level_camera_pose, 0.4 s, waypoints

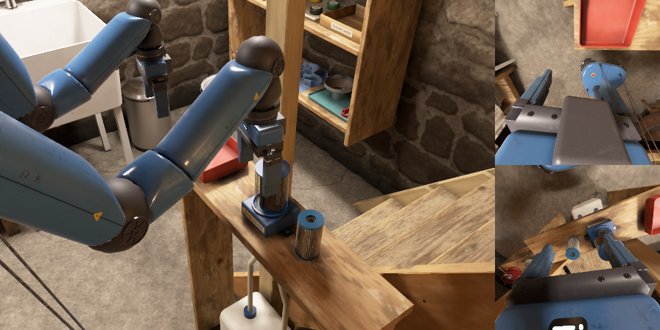R 19 549 663, 0 100 0, -42 0 91, 94. L -224 599 994, 0 100 0, 42 0 -91, 94. Base. Camera 781, 0 63 78, 100 0 0
R505637416500600500458500591094 L444650498500600500542500409094 B500500500

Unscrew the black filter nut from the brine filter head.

R511640439500600500480500598054 L456649484526596506528499404066
